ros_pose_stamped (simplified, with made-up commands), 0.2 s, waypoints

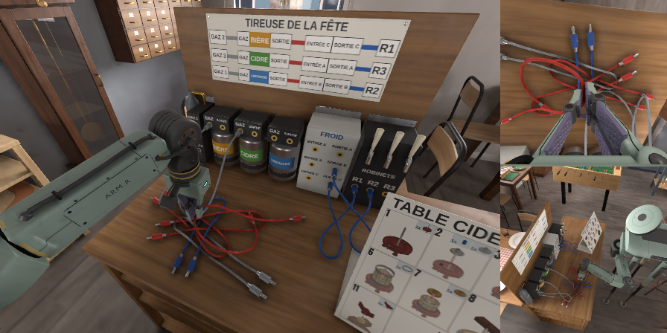R 517 300 124, 8 6 -100, -6 100 5, 5. Base. Camera 235 33 563, 72 30 -63, 38 -92 0
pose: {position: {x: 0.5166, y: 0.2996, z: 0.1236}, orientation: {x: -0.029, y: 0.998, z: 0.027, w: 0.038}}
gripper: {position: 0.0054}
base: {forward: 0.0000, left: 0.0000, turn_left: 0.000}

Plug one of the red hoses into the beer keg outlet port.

pose: {position: {x: 0.5110, y: 0.3223, z: 0.0962}, orientation: {x: -0.029, y: 0.999, z: 0.015, w: 0.019}}
gripper: {position: 0.0000}
base: {forward: 0.0001, left: 0.0000, turn_left: 0.000}
